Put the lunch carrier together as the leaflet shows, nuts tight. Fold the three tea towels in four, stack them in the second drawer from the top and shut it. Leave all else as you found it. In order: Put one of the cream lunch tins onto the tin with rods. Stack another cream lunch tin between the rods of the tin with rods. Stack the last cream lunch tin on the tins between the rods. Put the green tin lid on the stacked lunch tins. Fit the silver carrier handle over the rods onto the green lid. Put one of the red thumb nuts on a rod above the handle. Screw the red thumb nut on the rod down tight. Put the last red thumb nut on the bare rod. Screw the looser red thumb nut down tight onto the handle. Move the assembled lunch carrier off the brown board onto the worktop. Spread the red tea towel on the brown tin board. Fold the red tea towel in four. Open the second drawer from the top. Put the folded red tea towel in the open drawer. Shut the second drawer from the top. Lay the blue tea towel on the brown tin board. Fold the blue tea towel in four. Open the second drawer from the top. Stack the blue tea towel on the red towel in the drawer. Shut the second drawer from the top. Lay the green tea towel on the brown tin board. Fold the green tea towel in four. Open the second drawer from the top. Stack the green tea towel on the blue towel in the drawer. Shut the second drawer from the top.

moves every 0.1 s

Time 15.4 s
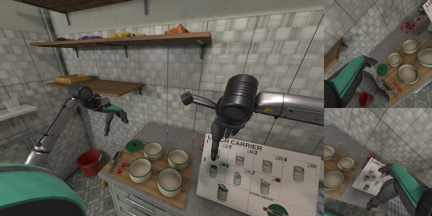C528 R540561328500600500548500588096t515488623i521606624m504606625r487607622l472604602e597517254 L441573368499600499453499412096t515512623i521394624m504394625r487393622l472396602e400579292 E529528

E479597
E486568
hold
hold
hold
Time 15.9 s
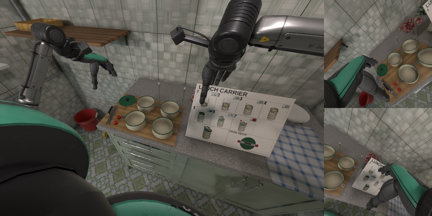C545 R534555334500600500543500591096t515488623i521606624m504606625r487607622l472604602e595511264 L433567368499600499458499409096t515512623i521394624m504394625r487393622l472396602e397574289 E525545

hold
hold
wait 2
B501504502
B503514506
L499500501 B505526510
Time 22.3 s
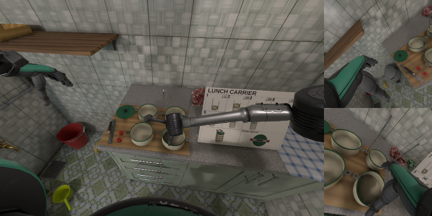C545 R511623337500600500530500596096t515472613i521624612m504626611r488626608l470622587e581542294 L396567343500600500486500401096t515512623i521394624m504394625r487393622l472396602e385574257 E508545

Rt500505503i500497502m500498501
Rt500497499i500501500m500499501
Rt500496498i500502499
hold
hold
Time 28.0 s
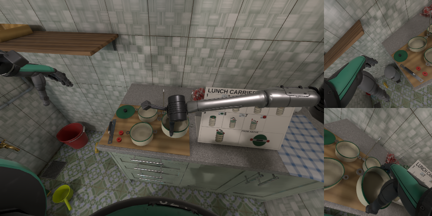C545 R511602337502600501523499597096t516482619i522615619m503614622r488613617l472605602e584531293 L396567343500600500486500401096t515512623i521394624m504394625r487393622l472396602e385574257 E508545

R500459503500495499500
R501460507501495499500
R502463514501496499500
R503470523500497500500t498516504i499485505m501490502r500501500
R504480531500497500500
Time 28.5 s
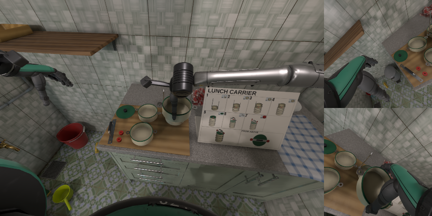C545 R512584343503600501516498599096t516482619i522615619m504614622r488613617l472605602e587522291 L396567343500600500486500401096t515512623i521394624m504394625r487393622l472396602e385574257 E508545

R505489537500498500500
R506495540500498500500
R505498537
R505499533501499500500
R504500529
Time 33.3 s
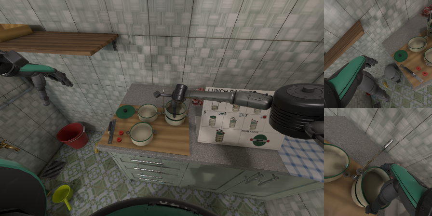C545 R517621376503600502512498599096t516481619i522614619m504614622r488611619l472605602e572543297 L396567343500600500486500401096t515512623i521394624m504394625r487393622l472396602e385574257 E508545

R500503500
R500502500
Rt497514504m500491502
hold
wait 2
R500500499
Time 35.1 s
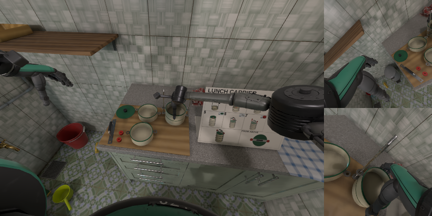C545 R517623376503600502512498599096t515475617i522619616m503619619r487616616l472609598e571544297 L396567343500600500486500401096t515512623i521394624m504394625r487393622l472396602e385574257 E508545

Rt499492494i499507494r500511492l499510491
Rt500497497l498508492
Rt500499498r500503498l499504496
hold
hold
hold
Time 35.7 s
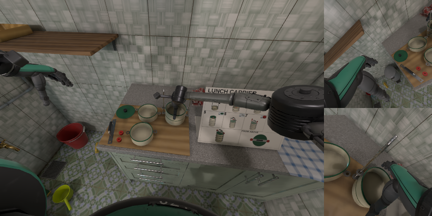C545 R517623376503600502512498599096t515467609i521626610m503627611r487627608l470622587e571544297 L396567343500600500486500401096t515512623i521394624m504394625r487393622l472396602e385574257 E508545

hold
Lt500503499i500496498m500498499
Lt500511495i500486493m500492496r500495498l500498499
Lt500518489i500481488m500485491r500489494l499493495
Lt504521485i500480486m500484489r500480487l498485488
Lt500514488i500486487m500484487r500484488l498483485
Lt501508493m500489491r500491492l499488488
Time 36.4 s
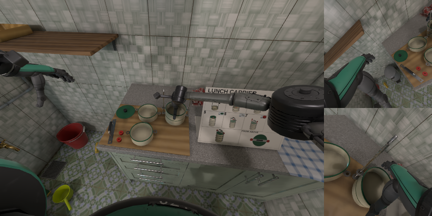C545 R517623376503600502512498599096t515467609i521626610m503627611r487627608l470622587e571544297 L396567343500600500486500401096t517534609i521374611m504376614r487376611l470383592e385574257 E508545

Lt497503497r500494494
Lt499501499l499496495
R501499500 Lt499500499r500496497l499497496
R501497500 L502501500
R500493500 L505503500l499497496
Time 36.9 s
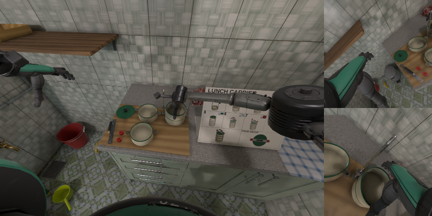C545 R517622376503600502512498599096t515467609i521626610m503627611r487627608l470622587e572544297 L397567343500600500486500401096t515536606i521370607m504370609r487369605l470378587e385574257 E508545

R500487500 L509506499500499500500l499497496
R500481500 L513508499
R500477499 L518511499500499500500
R500472500 L522513500
R500467500 L525515500500498500500
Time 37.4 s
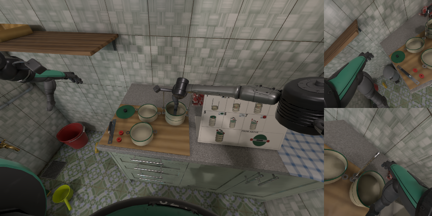C545 R517612377503600502512498599096t515467609i521626610m503627611r487627608l470622587e574538297 L404572343499600499488499401096t515536606i521370607m504370609r487369605l470377586e386577256 E508545

R500463500 L525516499
R500461500 L525516499500498499500
R500460499 L525516499501498499500
R500459499 L526516499
R500459499 L526516500500499500500
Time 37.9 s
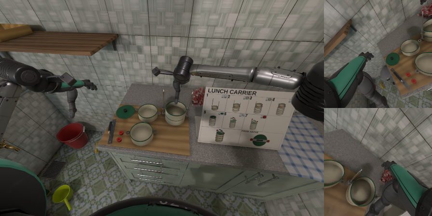C545 R517591376503600502512498599096t515467609i521626610m503627611r487627608l470622587e577528296 L418581343500600500491500400096t515536606i521370607m504370609r487369605l470377586e389581254 E508545

R501461496 L525517500500498500500
R502464491 L525517500500498499500
R503474479499497501500 L526516499500498499500
R505485468499493501500 L526515499
R507493461499492501500 L526516499500499500500
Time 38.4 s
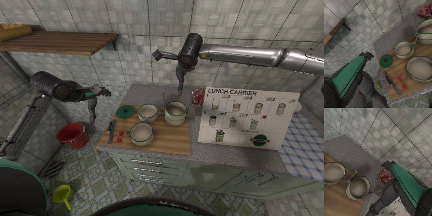C545 R518576370502600502509498600096t515467609i521626610m503627611r487627608l470622587e585521292 L430590343500600500495500400096t515536606i521370607m504370609r487369605l470377586e393584255 E508545

R507496460499492501500 L526516499500498500500
R506498460499493501500 L526516499
R507499460499493501500 L525516500501498500500
R511499462498492501500 L525516500501498499500
R515500464498492501500 L525516500500498499500
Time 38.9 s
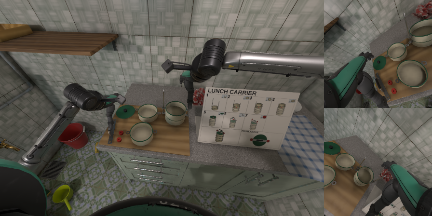C545 R522574349501600501495499600096t515467609i521626610m503627611r487627608l470622587e600520282 L444599343500600500498500400096t515536606i521370607m504370609r487369605l470377586e398588257 E508545

R521502469499489500500 L525517499500498500500
R526503474499487500500 L525518499500497500500
R531504477499486500500 L524519499
R533504479500486500500 L522520500r500501500
R534504480500486500500 L520521500500499500500
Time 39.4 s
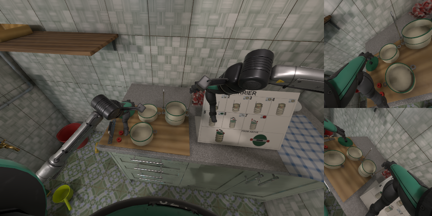C545 R536575333500600501471499596096t515467609i521626610m503627611r487627608l470622587e616524263 L458610343500600500502500400096t515536606i521370607m504370609r487369605l470377586e405592259 E508545

R534504479499486500500 L519522499
R534504479499487500500 L517523499500499499500
R532504481500488500500 L515522499500499499500
R520503489500492500500e506501474 L509513499
R507501497e501494492
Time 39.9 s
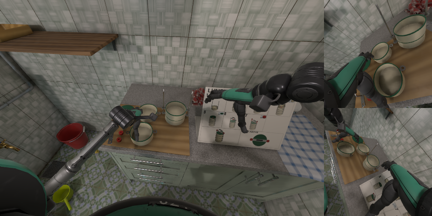C545 R552577323500600501451499587096t515467609i521626610m503627611r487627608l470622587e624528241 L466621343500600500504500400096t515536606i521370607m504370609r487370605l470377586e410596258 E508545

Re500490499
R499500501
R502500499499499500500e500492497 L500501500m500501500l500498498
R512502492499495500500 L504506500500499500500t500499501i500501501
R520501488500493500500 L508510499
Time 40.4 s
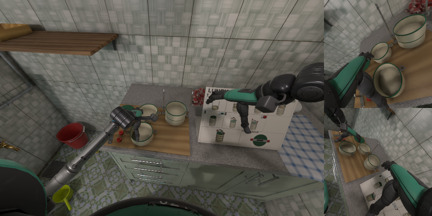C545 R555577322500600500448500585096t515467609i521626610m503627611r487627608l470622587e625525238 L467622342500600500504500400096t515536606i521371607m504371609r487370605l470376585e412596257 E508545

R516502489500494500500e502498481 L507508499e504502498
R509501493500497499500e500486490 L504505499e502500500
R504499498e500487494 L501503501
Re500495498
R500501500500500500500
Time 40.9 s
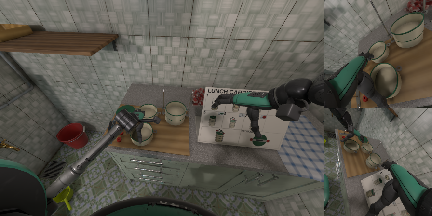C545 R559578319501600500443500582096t515467609i521626610m503627611r487627608l470622587e625522233 L469625343500600500504500400096t515535607i521371608m504371609r487370605l470375584e412597258 E508545

hold
hold
hold
hold
L499502500
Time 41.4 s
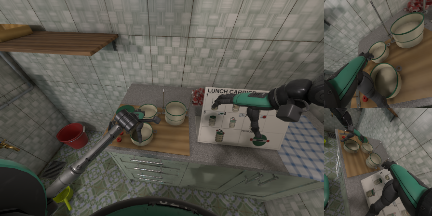C545 R559578318500600501443500582096t515467609i521626610m503627611r487627608l470622587e625523232 L469625343500600500504500400096t515535607i521371608m504371609r487370605l470375584e412597258 E508545

L500504500
L500507500
L500511499
L500514500
L500516500
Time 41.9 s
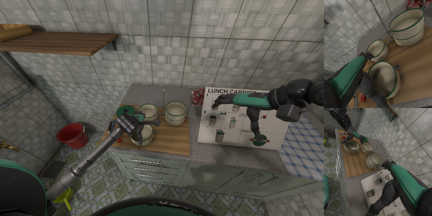C545 R560578318501600501443500582096t515467609i521626610m503627611r487627608l470622587e625523232 L469629342500600500504500400096t515535607i521371608m504371609r487370605l470375584e412597256 E508545

L500516500
L500513500
L500509500
L500505500
L500502500
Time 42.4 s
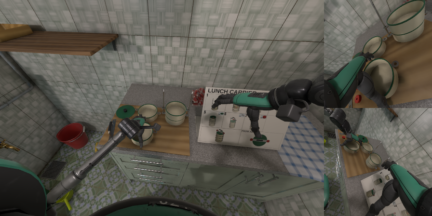C545 R560578318501600501443500582096t515467609i521626610m503627611r487627608l470622587e625523232 L469636343500600500504500400096t515535607i521371608m504371609r487370605l470375584e413597255 E508545

hold
hold
Lt500496505i500505505m500505505r500505505l501504505
Lt500489509i500511509m500510509r500510509l502509510
Lt500489509i500512510m500511510r500511509l502510510
Lt500490506i500514509m500512509r500512509l501511510
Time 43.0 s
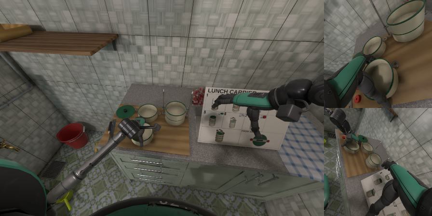C545 R560578318501600501443500582096t515467609i521626610m503627611r487627608l470622587e625523232 L469636343500600500504500400096t515526615i521381617m504380618r487380613l472385594e413597254 E508545

Lt500494504i500513508m500513508r500512508l501511509
Lt500501501i500503501m500508504l500509507
Lt499501499i500505502m500501499r500504502l500503502
Lt500493502i499508502m500500498r500503501
Lt500485505i499510503m500502498r500501500
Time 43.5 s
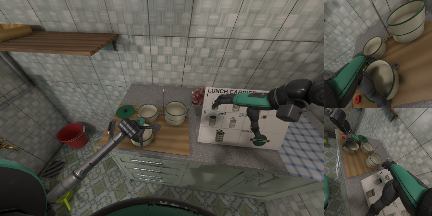C545 R560578318501600500443500582096t515467609i521626610m503627611r487627608l470622587e625523232 L469636343500600500504500400096t516523617i521387620m504385620r487389620l472395602e413597254 E508545

R500499500 Lm500503500r500503501
Lt500484505i500514505m500509503r500504501l500501500
Lm501510504l500501501
Lt499485504i499516506m501511504l500501501
Li499516506r501504501
hold
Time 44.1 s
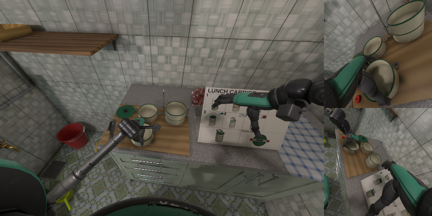C545 R560578319501600501443500582096t515467609i521626610m503627611r487627608l470622587e625523232 L469636343500600500504500400096t516519619i522386620m504386622r487389619l472397603e413597255 E508545

hold
Lt497487503
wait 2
L500499500
L500495500i499518506r501505502
L500488500
L500480500
L500475500t496488503m501510502r501507502
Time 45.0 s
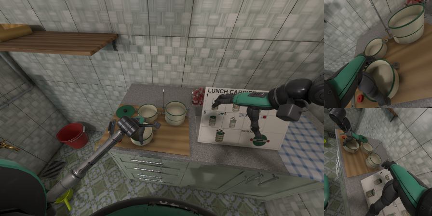C545 R560578319501600500443500582096t515467609i521626610m503627611r487627608l470622587e625523232 L469631342500600500504500400096t516518619i522386620m504386622r487389620l473398603e413597255 E508545

L500471500
L503470501
L507470501
L512468501500502500500
L516465502500503500500
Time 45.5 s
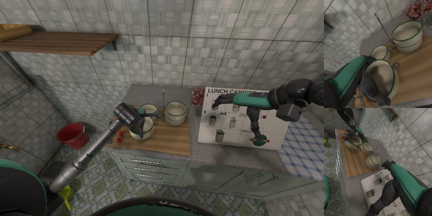C545 R560578319501600500443500582096t515467609i521626610m503627611r487627608l470622587e625523232 L472615343500600500503500400096t516519619i522386620m504386622r487389620l473398603e415597262 E508545

L518464502500503501500
L518464502500503501500e516495527
L518463502500503500500e517494528
L519463502500503500500e520493528
L520465503500503500500i498516506m501509502r501508502
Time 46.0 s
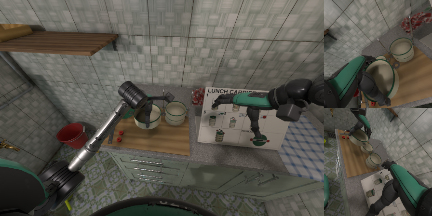C545 R560578319501600500443500582096t515467609i521626610m503627611r487627608l470622587e625523232 L482596344500600500498500400096t516519619i522386620m504386622r487389620l473398603e425594276 E508545

L521466505500503500500
L525470507500503500500
L529475510500503500500
L533482513500503500500e519481527
L535487516500503500500e511475529
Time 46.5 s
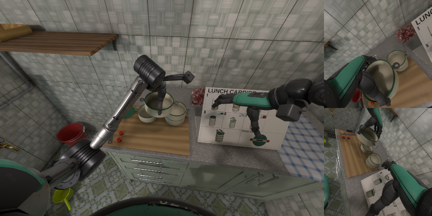C545 R560578319501600501443500582096t515467609i521626610m503627611r487627608l470622587e625523232 L496582349500600500493500400096t516519619i522385620m504387622r487390620l473398603e438587291 E508545

L535493518500503500500e508474527
L534497519501503499500t496488503e508474524
L531499521501502499500e507474522
L526499523500502499500e506473520
L518500524e504476516
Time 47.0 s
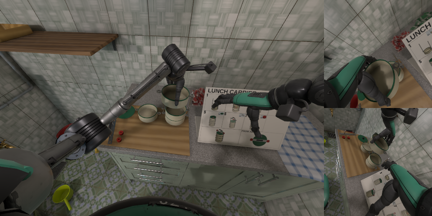C545 R560578319501600500443500582096t515467609i521626610m503627611r487627608l470622587e625523232 L513580360499600500488500401096t516520619i522385620m504387622r487390620l473398603e443572304 E508545

L511501526e502478513
L507501527e501480511
L504501527e504485508
L502503523t495489503r501509503
L502505518
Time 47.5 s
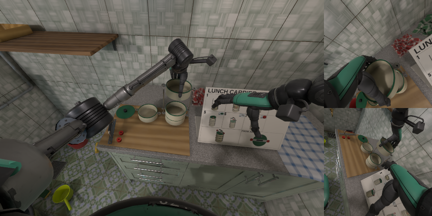C545 R560578319501600500443500582096t515467609i521626610m503627611r487627608l470622587e625523232 L517581373500600499488499401096t516520619i522386620m504387622r487390620l473398603e445563309 E508545

L501506511
L500508504i497516505m502507501
L499507500
L499504499
hold
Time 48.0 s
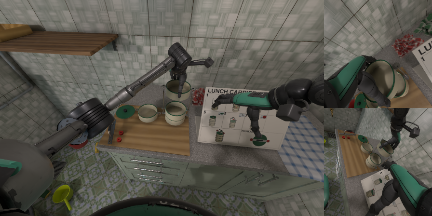C545 R560578319501600501443500582096t515467609i521626610m503627611r487627608l470622587e625523232 L517584376500600500488500401096t515521619i521387621m504387622r487391620l473398603e446564308 E508545

Lt497487503i498514505
hold
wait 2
Lt497488503i498516505r501510503
L500499499
hold
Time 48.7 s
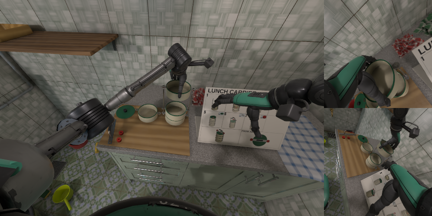C545 R560578319501600500443500582096t515467609i521626610m503627611r487627608l470622587e625523232 L517584376500600500488500401096t515520619i521387621m504387622r487390621l473398603e446564308 E508545

hold
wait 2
L500500500
L500502501
L500505502
L500506501
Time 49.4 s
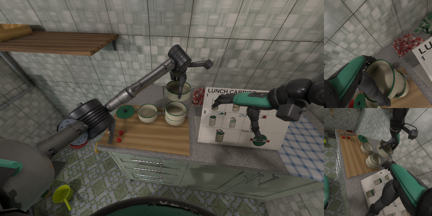C545 R560578319501600500443500582096t515467609i521626610m503627611r487627608l470622587e625523232 L517586377500600500488500401096t516520619i521387621m504387622r487390621l473398603e446564308 E508545

L500507501
L500509501
L500510500
L500510500
L500510500
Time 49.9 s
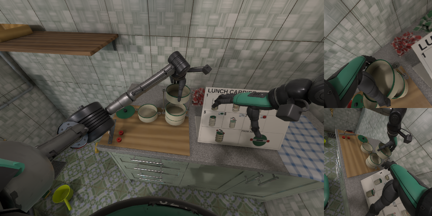C545 R560578319501600500443500582096t515467609i521626610m503627611r487627608l470622587e625523232 L517591377500600500488500401096t516520619i521387621m504387622r487390621l473398603e446566307 E508545

L500509499
L500507499
L500505500
hold
L500500500
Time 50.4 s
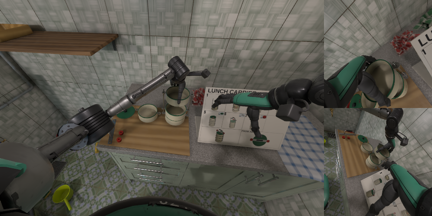C545 R560578319501600500443500582096t515467609i521626610m503627611r487627608l470622587e625523232 L517595377500600500488500401096t516520619i521387621m504387622r487390621l473398603e445568306 E508545

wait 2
L500501499t496488503m500507501r502511503
L500504499
L499509500
L499513500
L499518500
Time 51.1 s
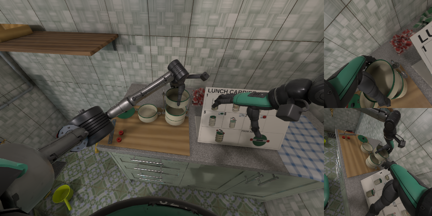C545 R560578319501600500443500582096t515467609i521626610m503627611r487627608l470622587e625523232 L517598377500600500488500401096t516520619i521387621m504387622r487391621l473398603e445569305 E508545

L500520500
L500522499
L500521499
L499515500e498503498
L500510500e498500500
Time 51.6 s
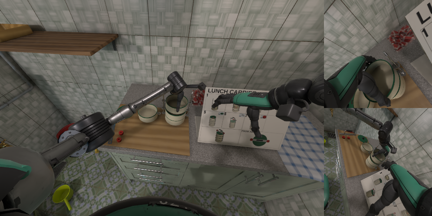C545 R560578319501600500443500582096t515467609i521626610m503627611r487627608l470622587e625523232 L517609377500600500488500401096t516520619i521387621m504387622r487391621l473398603e445573303 E508545

L500506500
L500504500
L499502500
L500501499t495488503
hold
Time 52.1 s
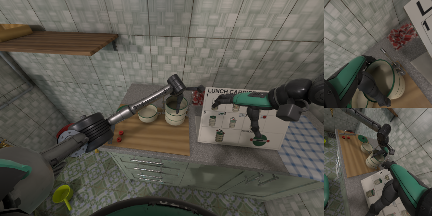C545 R560578319501600500443500582096t515467609i521626610m503627611r487627608l470622587e625523232 L517612377500600500488500401096t516520619i521387621m504387622r487391621l473398603e444573303 E508545

hold
L500499500
hold
Lt500491503i499511504m501505501r501508502
Lt498497501i500504501m500502500r500503501
Lt500501500i500499500m500499500r500499500
Lt499501499i500499499m500499499r500498499l500499499
Lt499502498i500499499m500498498r500498499l500498499
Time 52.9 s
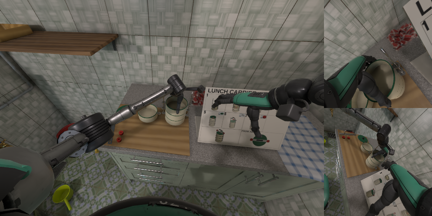C545 R560578319501600500443500582096t515467609i521626610m503627611r487627608l470622587e625523232 L517612377500600500488500401096t516522618i521385620m504386622r487389620l473398603e445573303 E508545

Lt499502498i500498498m500498498r500498498l500497498
Lt499504497i500494495m500495496r500494496l500493496
Lt498508494i500490492m500490492r501489492l499485489
Lt499508494i500490492m500490492r501486489l497481484
Lt500505495
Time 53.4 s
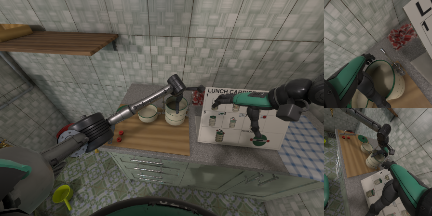C545 R560578319501600501443500582096t515467609i521626610m503627611r487627608l470622587e625523232 L517612377500600500488500401096t514530612i521376612m504376614r488378612l472384594e445573303 E508545

Lt501503497i500497498r500494495
hold
hold
Li500501500
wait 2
L500497500
L500494500
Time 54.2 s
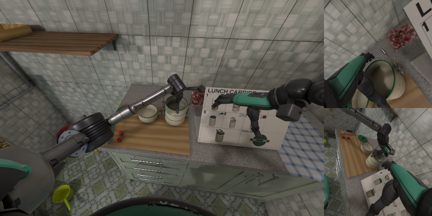C545 R560578319501600501443500582096t515467609i521626610m503627611r487627608l470622587e625523232 L517611377500600500488500401096t515533609i521374610m503373611r488372608l470377587e445573303 E508545

L499487500
L499481500
L500476500
L500473499
L500467499
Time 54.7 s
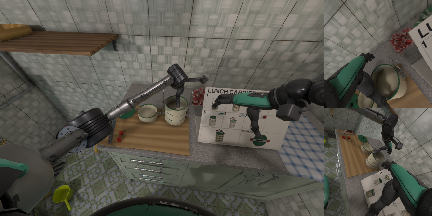C545 R560578319501600500443500582096t515467609i521626610m503627611r487627608l470622587e625523232 L517599377500600500488500401096t515533609i521374610m504373611r488372608l470377587e445570305 E508545

L499463500
L499460500
L496461500
L486467501500501501500
L475476503
